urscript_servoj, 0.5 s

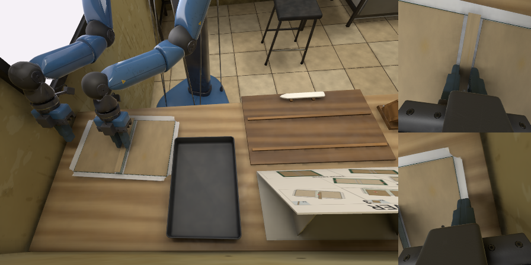R joints -3 29 84 3 -94 -10, 666 -175 67, 33 7 -94, 23 -97 1, 0. L joints -26 30 76 -12 -90 38, 626 -2 29, 33 8 -94, 23 -97 0, 19. Torso joints 624. Base. Camera 807 391 620, -43 -22 -88, -30 95 -9
servoj([-0.0462, 0.4987, 1.4735, 0.0584, -1.6320, -0.1743]) # right
rq_move(255) # right
servoj([-0.4612, 0.5176, 1.3219, -0.2176, -1.5696, 0.6622]) # left
rq_move(203) # left
set_torso([0.624])
set_base([0.000, 0.000, 0.0000])

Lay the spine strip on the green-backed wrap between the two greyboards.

servoj([-0.0459, 0.4983, 1.4743, 0.0587, -1.6323, -0.1744]) # right
servoj([-0.4598, 0.5151, 1.2977, -0.2174, -1.5437, 0.6663]) # left
rq_move(217) # left
set_base([0.000, 0.000, 0.0002])
